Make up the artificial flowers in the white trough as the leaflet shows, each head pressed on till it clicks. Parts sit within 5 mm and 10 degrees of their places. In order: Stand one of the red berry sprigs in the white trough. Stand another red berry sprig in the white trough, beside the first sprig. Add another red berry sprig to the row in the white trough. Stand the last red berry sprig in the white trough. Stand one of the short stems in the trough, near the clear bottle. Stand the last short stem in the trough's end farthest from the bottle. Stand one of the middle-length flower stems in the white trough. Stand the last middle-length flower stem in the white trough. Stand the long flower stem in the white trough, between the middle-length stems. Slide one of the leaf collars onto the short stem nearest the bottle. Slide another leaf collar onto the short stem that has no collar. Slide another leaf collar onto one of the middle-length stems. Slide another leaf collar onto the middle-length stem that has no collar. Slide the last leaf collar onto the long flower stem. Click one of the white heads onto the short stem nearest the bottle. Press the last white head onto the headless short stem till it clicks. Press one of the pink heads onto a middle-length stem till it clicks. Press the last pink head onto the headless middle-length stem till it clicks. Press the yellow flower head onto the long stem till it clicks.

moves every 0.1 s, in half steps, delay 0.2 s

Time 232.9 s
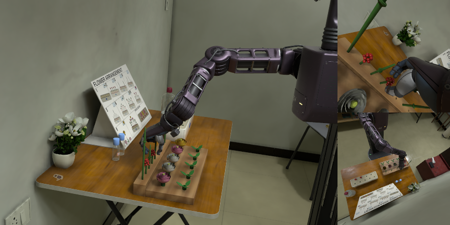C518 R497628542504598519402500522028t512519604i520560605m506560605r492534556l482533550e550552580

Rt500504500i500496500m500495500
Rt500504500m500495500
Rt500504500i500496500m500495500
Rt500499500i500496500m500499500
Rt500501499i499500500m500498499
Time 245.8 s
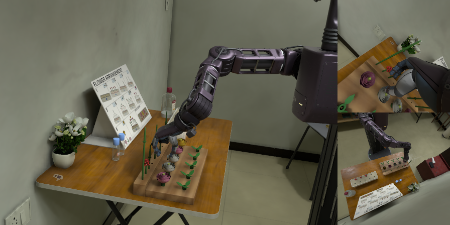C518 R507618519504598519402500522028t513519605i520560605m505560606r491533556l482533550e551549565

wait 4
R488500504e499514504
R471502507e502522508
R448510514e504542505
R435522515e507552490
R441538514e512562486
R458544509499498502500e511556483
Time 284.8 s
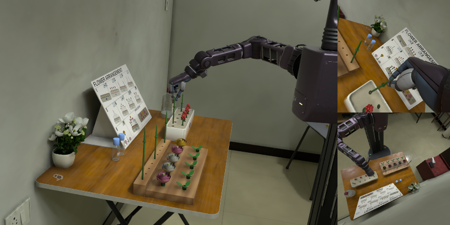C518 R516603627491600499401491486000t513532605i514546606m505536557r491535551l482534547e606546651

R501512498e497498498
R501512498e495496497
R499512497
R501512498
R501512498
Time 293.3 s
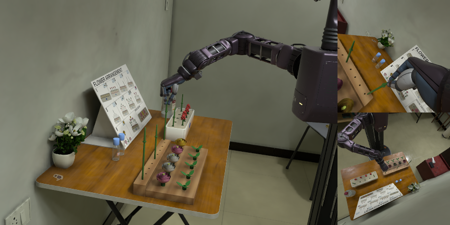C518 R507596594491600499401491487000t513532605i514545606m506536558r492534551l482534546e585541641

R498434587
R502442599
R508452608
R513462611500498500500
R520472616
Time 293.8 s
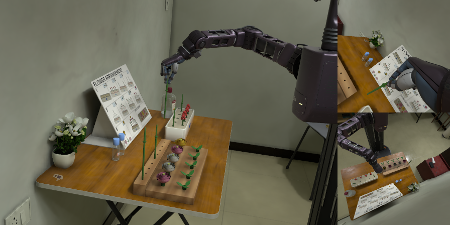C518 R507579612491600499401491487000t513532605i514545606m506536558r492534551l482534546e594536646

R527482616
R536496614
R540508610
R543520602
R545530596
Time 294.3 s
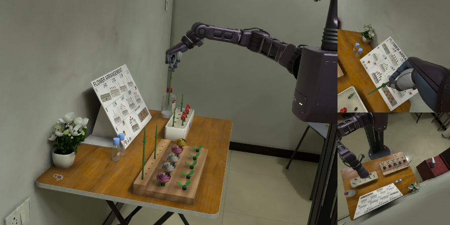C518 R512573640491600498401491486000t513532605i514545606m506536558r492534551l482534546e604540650

R540538581
R535540568
R527540551
R521538538
R514532523
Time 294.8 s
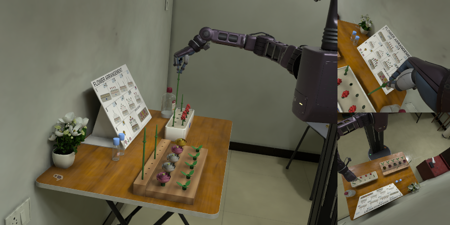C518 R521581662491600498401491486000t513532605i514545606m506536558r492534551l482534546e612544653

R509522515
R506514506
R503508502
hold
hold
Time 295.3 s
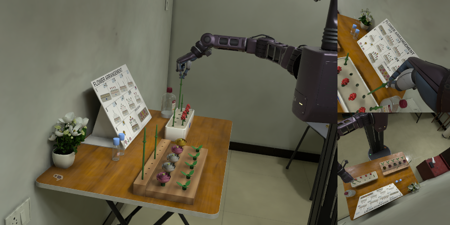C518 R524588669491600498401491486000t513532605i514545606m506536558r492534551l482534546e614546653

hold
hold
R502502497
R503506495
R505510496
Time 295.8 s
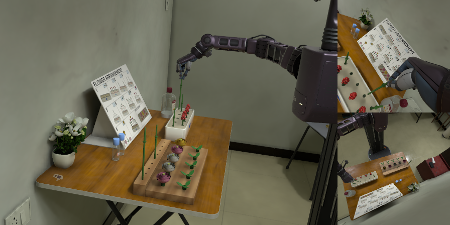C518 R525588669492600499401491486000t513532605i514545606m506536558r492534551l482534546e614546653

R505510496
R505510496
R504510493
R503510495
R502512497
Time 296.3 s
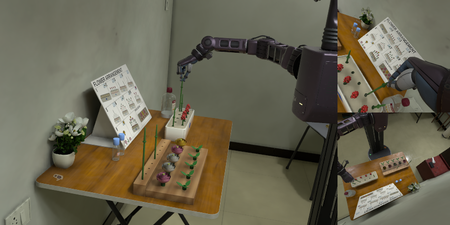C518 R525591669492600499401491486000t513532605i514545606m506536558r492534551l482534546e615547653

R501512498
R501512498
R501512498
R501512498
R501512498
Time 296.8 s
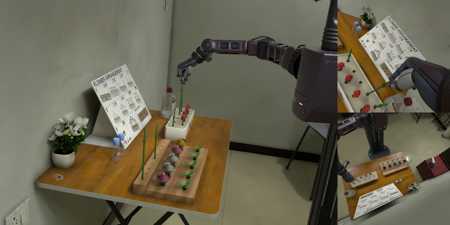C518 R526594668492600499401491486000t513532605i514545606m506536558r492534551l482534546e615547653

R499512497
R499512497
R499510497
R501510498
R501510498e497496501
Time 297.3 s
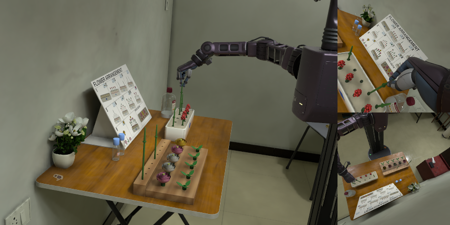C518 R526597668492600498401491486000t513532605i514545606m506536558r492534551l482534546e615548653

R499512497e496496499
R499512497e496498499
R499512497e497502501
R500510500t501508497i501495498m500500499e497502501
R498510499e496502499
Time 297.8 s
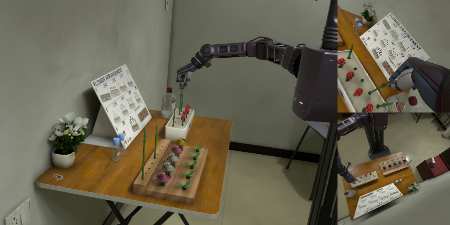C518 R526600668492600499401491486000t513532605i514545606m506536558r492534551l482534546e614547653

R500512500e497502501
R501510498e497502501
R501506498e497502501
Re499500502
hold
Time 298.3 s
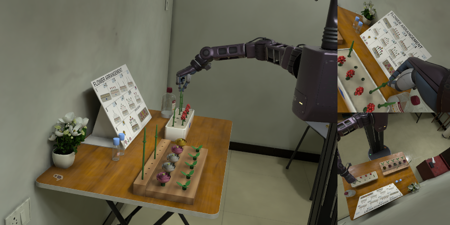C518 R525603669491600498401491486000t513533604i514546606m506536557r492534551l482534546e613548653

hold
Rt501506498i501493498
Rt500503499i500497499
Rt500499500i500501500
Rt500498500i500503500
Rt500496500i500504500
Rt500494500i499507499m500500502r500500501l500500501
Rt500496500i499505499m500499503r500500502
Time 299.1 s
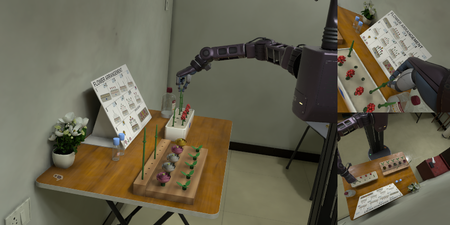C518 R525603669491600499401491486000t512531604i514548606m506536557r492534551l482534546e613548653

Ri499503500r500500503
Rm500500502r500500502l500500501
Rm500500502r500500502l500500501
Ri500499500l500500501
Rl500500501
Rm500501501r500499501l501499502
Rl501499502
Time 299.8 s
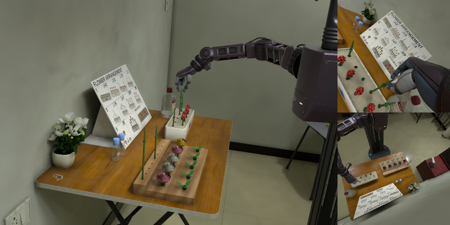C518 R525603669491600499401491486005t512527604i513552606m506536562r492534555l481534548e613548653

R499496497t500497500i500502500
R499492497
R501482496
R502462494
R499442487
R494428470
R489424447
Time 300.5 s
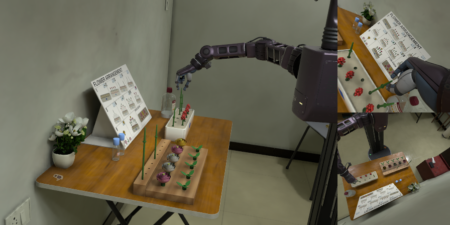C518 R525600668491600499401491486009t512524604i513554606m506537562r492533555l482533550e614547653

R485432421
R480444403
R476456391500498500500
R474466385
R476474384e469482492
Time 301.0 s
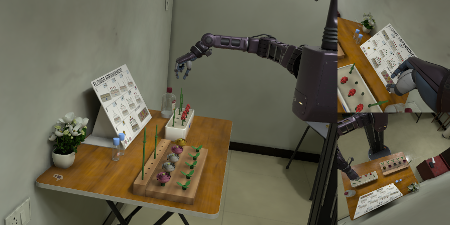C518 R522584655491600499401491486009t512524604i513554606m506537562r492533555l482533550e615545653

R475480381e463478490
R475486381e454474487
R474490378
R475496381500502500500
R475504381
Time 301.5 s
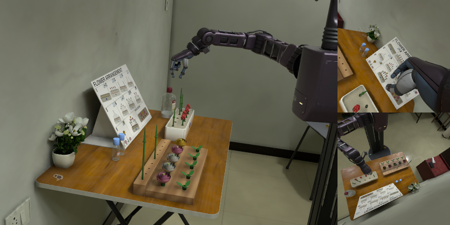C518 R516578627491600499401491486009t512524604i513554606m506537562r492533555l482533550e607541651

R475510381
R474514383e426478459
R475514381
R474516383
R476520384
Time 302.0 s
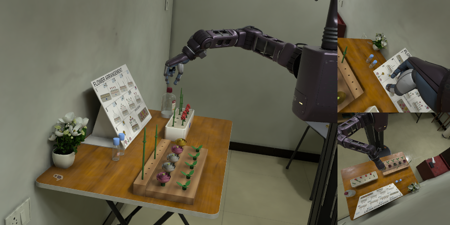C518 R510579599492600499401492487009t512524604i513554606m506537562r492533555l482533550e591536644

R474524383
R476530384e424502429
R476538387e428506424
R478548398e435516424
R481556411e445530431
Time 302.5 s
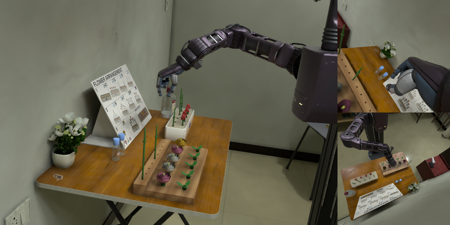C518 R504585571492600499401492487009t512524604i513554606m506537562r492533555l482533550e572534629

R488558437e462534449
R493550460e478528469
R498534482
R501518491
R502506497
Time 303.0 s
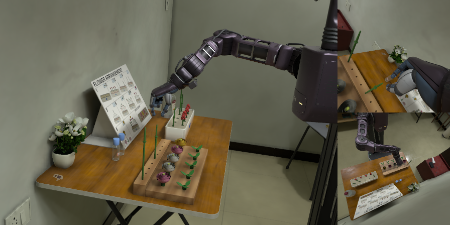C518 R500598553492600499401492486009t512524604i513554606m506537562r492533555l482533550e560539614

hold
hold
R501500498
R500508500
R498518499
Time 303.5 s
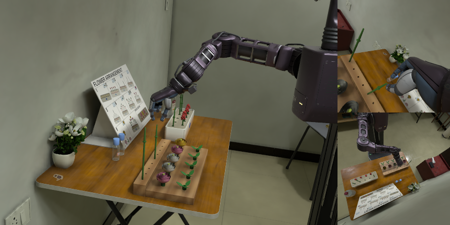C518 R500600552491600499401491486009t512524604i513554606m506537562r492533555l482533550e559541613

R498530499
R498536499500502500500
R500532500
R501520498
R503510499
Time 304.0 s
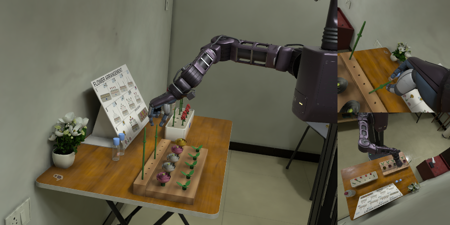C518 R499606552492600499401492487009t512524604i513554606m506537562r492533555l482533550e559544613

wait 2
R501498498
hold
Rt501506500i501494500
hold
R502498497t500505500i500493500
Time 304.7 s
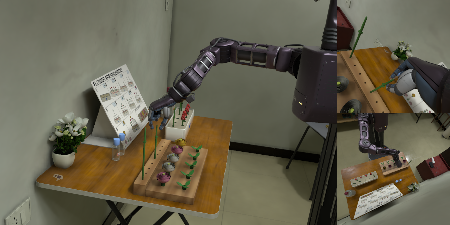C518 R499608552492600499401492487009t512524604i513554606m506537562r492533555l482533550e559546612

Rt500505500i501493500
Rt500504500i501494499
Rt500504500i501495499
Rt500502499
Rt500505498i500494498m500500498r500501498l500500499
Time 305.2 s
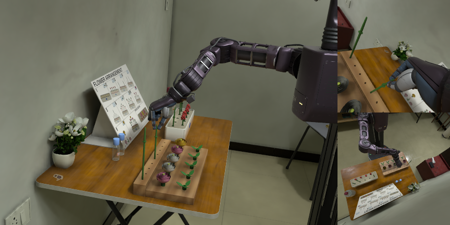C518 R499608552492600499401491487000t513531605i514545606m506537562r492533555l482533550e559546612

Rm500500497r500500498l500500498
Rt501505498r500500497
Ri501494498m500500497r500500498l500500498
hold
hold
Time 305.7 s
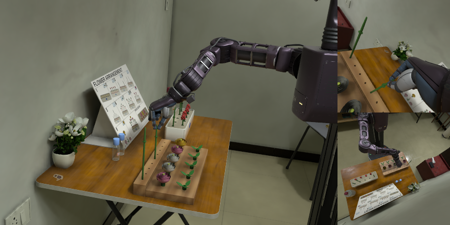C518 R499608552492600499401491487000t512531604i514544606m506537559r492533553l482533548e559546612

R501494498r500501499l500501499
R501488498
R501478498
R503468499
R502456504e506472509
R502446511e510464514
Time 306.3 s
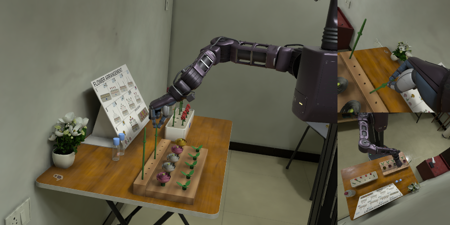C518 R499606552492600499401491487000t513531604i514544606m506537558r492535551l482534546e559545612

R502434523e518458524
R504430534e524460530
R503428550e531462540
R503430564e539466547
R504434579e546472554
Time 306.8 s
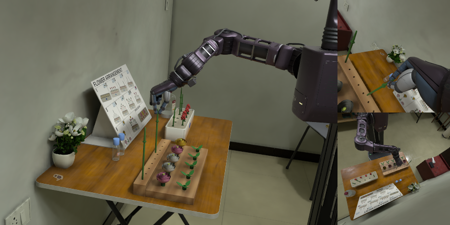C518 R499593556491600499401491487000t513531604i514544606m506537558r492535551l482534546e562537617

R505444587e553482558
R506450597e555488558
R506458604e560496558
R508462608e560498554
R508470608e558502547
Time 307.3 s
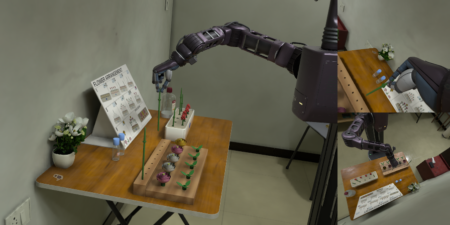C518 R500579575491600499401491487000t513531604i514544606m506537558r492535551l482534546e573531629

R511476612502498501500
R512482613
R517490614
R522496610
R531506606
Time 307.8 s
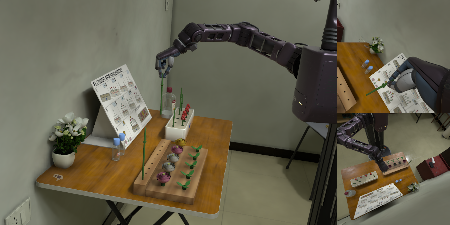C518 R502572603491600499401491486000t513531604i514544606m506537558r492535551l482534546e587533641

R538516599
R543528588
R544536579
R544542564
R542544553
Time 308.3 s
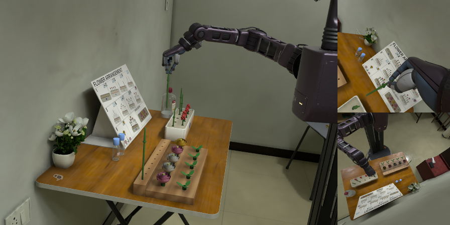C518 R509574628491600499401491486000t513531604i514544606m506537558r492535551l482534546e600539649

R534542536
R527538525
R518530512
R513520506
R508512503
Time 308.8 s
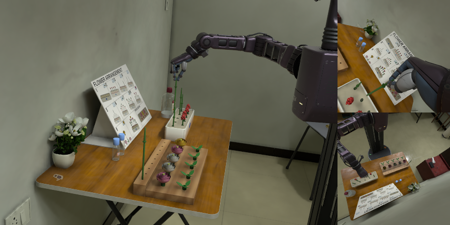C518 R517585640491600499401491486000t513531604i514544606m506537558r492535551l482534546e610544652

R504508501
hold
hold
hold
hold
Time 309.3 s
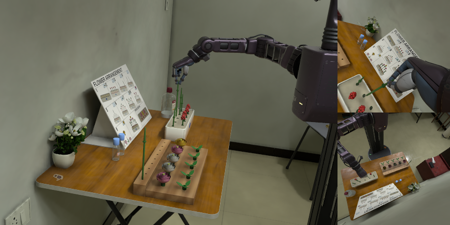C518 R519588641491600499401491486000t513531604i514544606m506537558r492535551l482534546e612545653

R499502497
R499506497
R499510494
R499510494
R499510494
R501512496
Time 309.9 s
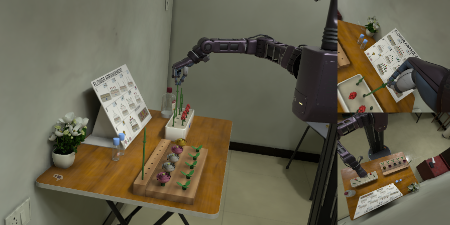C518 R519589641491600499401491486000t513531604i514544606m506537558r492535551l482534546e612545653

R499512497
R499512497
R501512498
R501512498
R501512498
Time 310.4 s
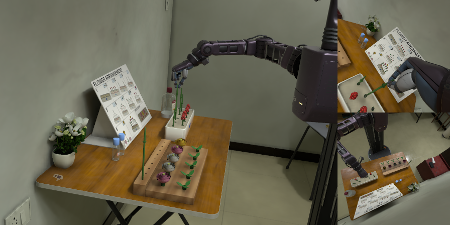C518 R519592641491600499401491486000t513531604i514544606m506537558r492535551l482534546e611546653

R501512498
R502512497
R502512497
R501512498
R501512498
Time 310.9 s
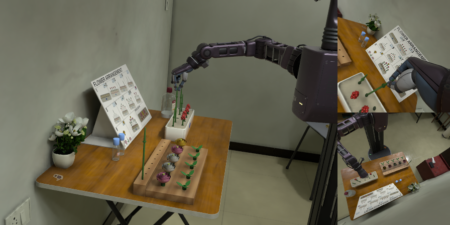C518 R519595641491600499401491486000t513531604i514544606m506537558r492535551l482534546e611546653

R503512499
R503510499
R503510499
R501512498
R501512498
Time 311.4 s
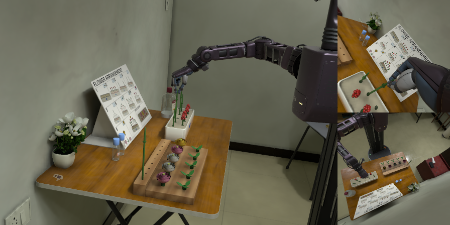C518 R519599641491600499401491486000t513531604i514544606m506537558r492535551l482534546e611547653

R501512498
R503510499
R504512498e500496500
R504510498
R501506498
